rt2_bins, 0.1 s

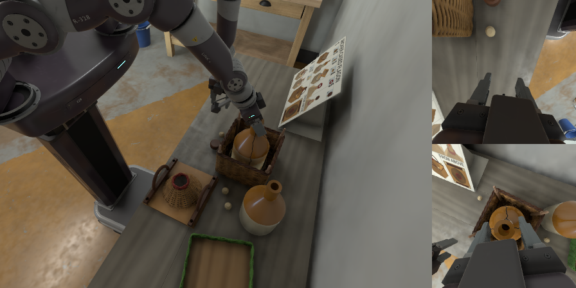R 567 147 231, 39 26 -88, 54 -84 -1, 62. L 378 321 102, 0 0 -100, -100 6 0, 55. Base. Camera 603 -359 766, -19 56 -80, 93 38 4

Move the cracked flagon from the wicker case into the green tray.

0 128 128 128 128 128 128 194 128 128 128 128 128 128 107 128 128 128
